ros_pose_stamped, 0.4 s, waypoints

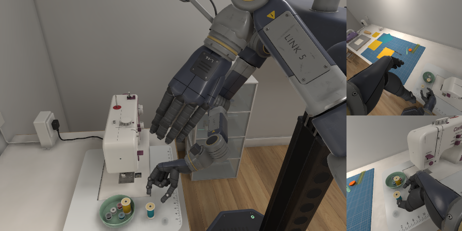R 495 150 148, 47 58 -66, 78 -63 0, 23, tips 15 20 124, 15 74 126, 6 43 74, -10 40 66, -22 39 60. L 459 256 518, 21 -36 -91, -60 -78 17, 96, tips 15 12 123, 21 -106 124, 4 -106 125, -13 -107 122, -28 -104 102. Camera 505 656 770, -9 -83 -55, -99 10 1
right_pose: {position: {x: 0.4955, y: 0.1501, z: 0.1476}, orientation: {x: -0.822, y: -0.392, z: -0.372, w: 0.176}}
right_gripper: {position: 0.0235}
right_thumb: {thumb_x: 0.0153, thumb_y: 0.0201, thumb_z: 0.1243}
right_index: {index_x: 0.0151, index_y: 0.0738, index_z: 0.1258}
right_middle: {middle_x: 0.0064, middle_y: 0.0433, middle_z: 0.0741}
right_ring: {ring_x: -0.0101, ring_y: 0.0402, ring_z: 0.0660}
right_little: {little_x: -0.0217, little_y: 0.0392, little_z: 0.0597}
left_pose: {position: {x: 0.4586, y: 0.2559, z: 0.5175}, orientation: {x: 0.930, y: -0.297, z: 0.161, w: 0.143}}
left_gripper: {position: 0.0960}
left_thumb: {thumb_x: 0.0150, thumb_y: 0.0119, thumb_z: 0.1231}
left_index: {index_x: 0.0211, index_y: -0.1056, index_z: 0.1242}
left_middle: {middle_x: 0.0040, middle_y: -0.1062, middle_z: 0.1253}
left_ring: {ring_x: -0.0126, ring_y: -0.1069, ring_z: 0.1215}
left_little: {little_x: -0.0282, little_y: -0.1043, little_z: 0.1022}

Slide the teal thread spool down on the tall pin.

right_pose: {position: {x: 0.5143, y: 0.1709, z: 0.1161}, orientation: {x: -0.820, y: -0.391, z: -0.378, w: 0.180}}
right_thumb: {thumb_x: 0.0154, thumb_y: 0.0200, thumb_z: 0.1243}
right_index: {index_x: 0.0150, index_y: 0.0736, index_z: 0.1258}
right_middle: {middle_x: 0.0063, middle_y: 0.0435, middle_z: 0.0737}
right_ring: {ring_x: -0.0101, ring_y: 0.0402, ring_z: 0.0661}
right_little: {little_x: -0.0215, little_y: 0.0392, little_z: 0.0597}
left_pose: {position: {x: 0.4586, y: 0.2557, z: 0.5177}, orientation: {x: 0.930, y: -0.297, z: 0.161, w: 0.143}}
